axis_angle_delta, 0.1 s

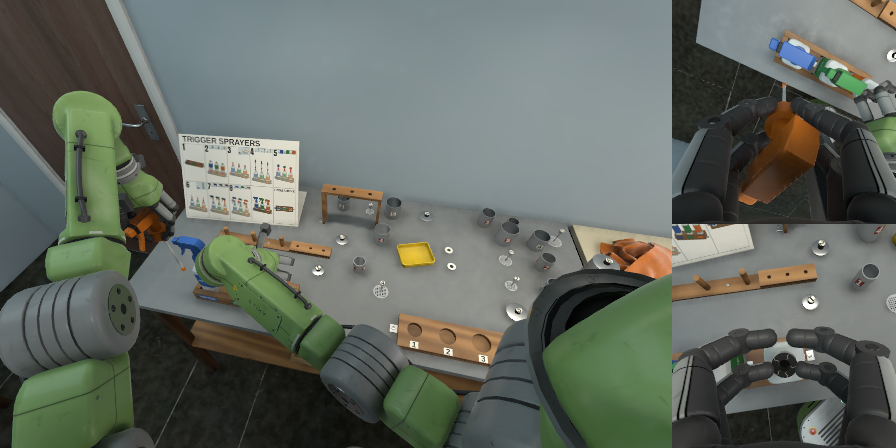R 592 -55 177, 43 -38 -82, -65 -76 0, 7, tips 18 -13 128, 18 10 127, -18 18 130, -18 -18 130. L 649 163 344, 0 0 -100, -18 -98 0, 12, tips 18 13 146, 18 -14 147, -18 -15 146, -18 15 146. Base. Head -22 48. Camera 108 -29 841, 62 -25 -74, -37 -93 0

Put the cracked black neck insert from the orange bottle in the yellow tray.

right position: 0.0 0.0 0.0; gripper: 0.2; thumb: 0.0 0.2 -0.1; index: 0.0 -0.2 -0.1; middle: 0.0 -1.0 -0.5; ring: 0.0 1.2 -0.6
left position: 0.0 0.0 0.0; gripper: 0.0; thumb: -0.1 -0.5 -0.2; index: 0.3 1.1 -0.5; middle: 0.3 0.7 -0.3; ring: 0.3 -0.9 -0.4
base: 0.0 0.0 0.0
